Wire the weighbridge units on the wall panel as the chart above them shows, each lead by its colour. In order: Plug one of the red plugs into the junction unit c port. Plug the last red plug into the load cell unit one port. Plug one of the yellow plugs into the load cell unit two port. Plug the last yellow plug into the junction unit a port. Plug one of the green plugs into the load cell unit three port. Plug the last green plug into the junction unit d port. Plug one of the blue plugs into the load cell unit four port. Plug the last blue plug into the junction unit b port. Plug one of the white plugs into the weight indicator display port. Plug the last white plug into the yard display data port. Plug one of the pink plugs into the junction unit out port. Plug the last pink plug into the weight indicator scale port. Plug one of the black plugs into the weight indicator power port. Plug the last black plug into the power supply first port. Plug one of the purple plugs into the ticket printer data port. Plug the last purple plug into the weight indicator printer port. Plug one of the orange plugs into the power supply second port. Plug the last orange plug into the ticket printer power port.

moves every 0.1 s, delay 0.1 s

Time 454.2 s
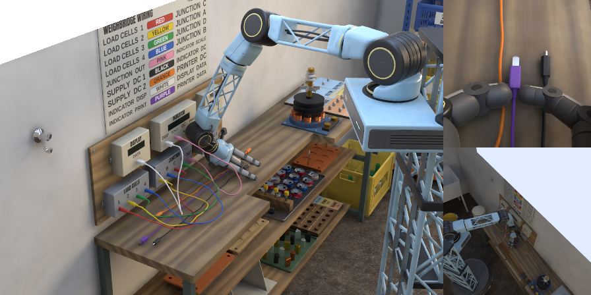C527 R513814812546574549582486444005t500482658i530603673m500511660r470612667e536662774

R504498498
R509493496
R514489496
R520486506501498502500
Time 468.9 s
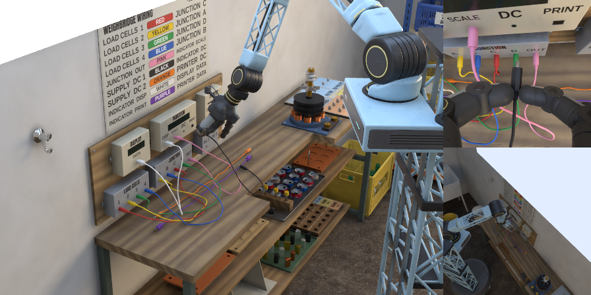C527 R485760774447583519555516582005t500484659i530595676m500512661r470594676e568597780

R480505511
R488502507
hold
hold
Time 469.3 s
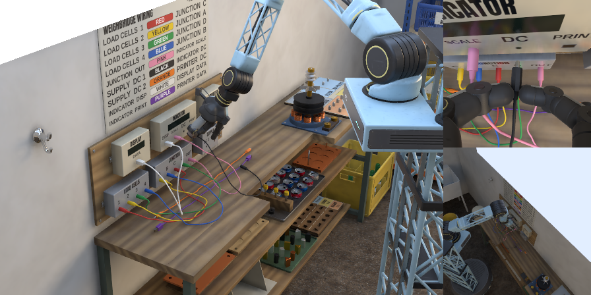C527 R478762777446583517553518583005t500484659i530595676m500512661r470594676e564602780

hold
hold
hold
hold
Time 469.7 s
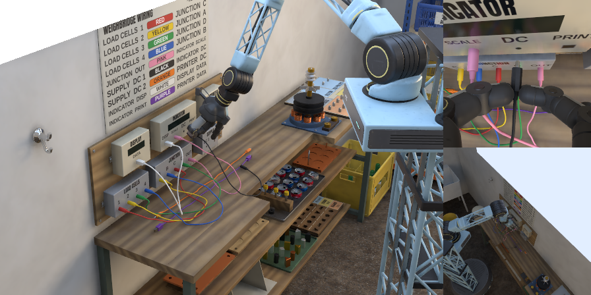C527 R478762777446582517554518583005t500484659i530595676m500512661r470594676e564602780

hold
R500499501
R498499502
R496499503
R495499503
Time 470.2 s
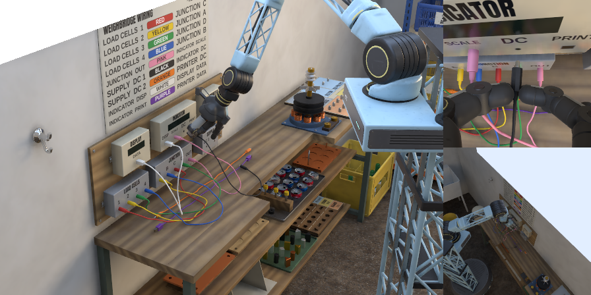C527 R478761778446582517554518583005t500484659i530595676m500512661r470594676e564602780

R495499503
R495499503
R495500503
R495500503
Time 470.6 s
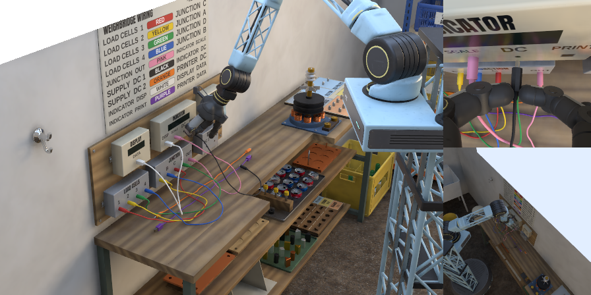C527 R476761779446582517554518583005t500484659i530595676m500512661r470594676e563602780

R496499503
hold
hold
hold
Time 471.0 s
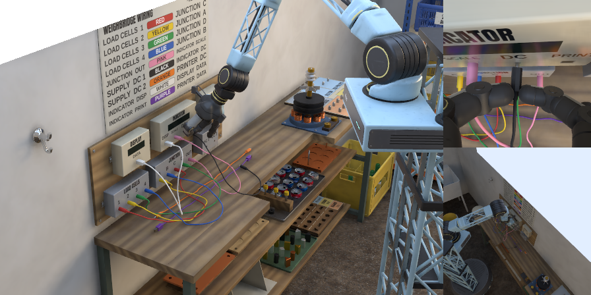C527 R474761780446582517554518583005t500484659i530595676m500512661r470594676e563602779

R499500501
hold
R501500499
R503500498
R505500497
R506499496
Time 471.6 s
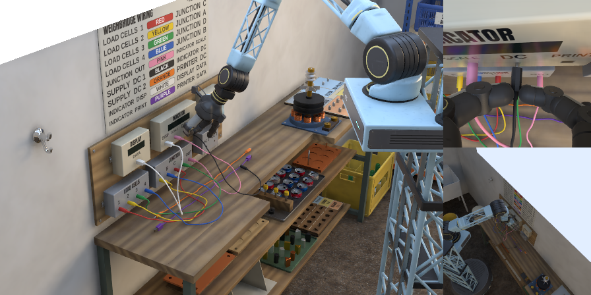C527 R474761780446582517554518583005t500484659i530595676m500512661r470594676e563602779

R504499497
hold
hold
hold
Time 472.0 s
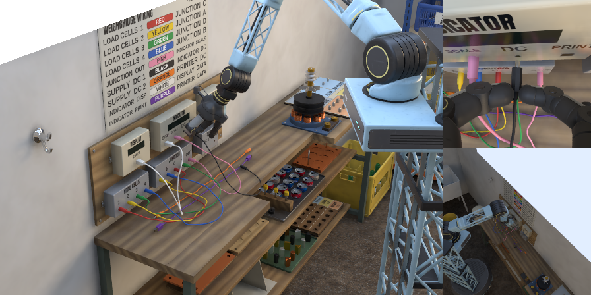C527 R476761779446582517554518583005t500484659i530595676m500512661r470594676e563601780

hold
R500499501499500498500
R499498502497500495500
R497497502497500495500
R496499501
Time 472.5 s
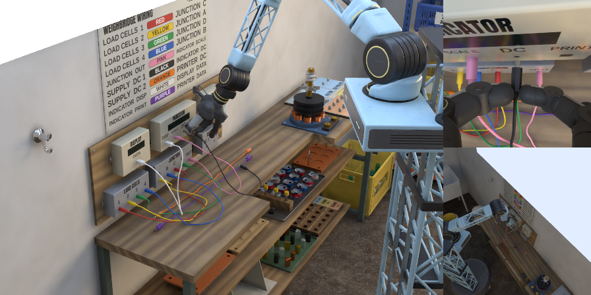C527 R476761779448584516554518582005t500484659i530595676m500512661r470594676e562600778

R496499502
R496500504500500499500
hold
hold
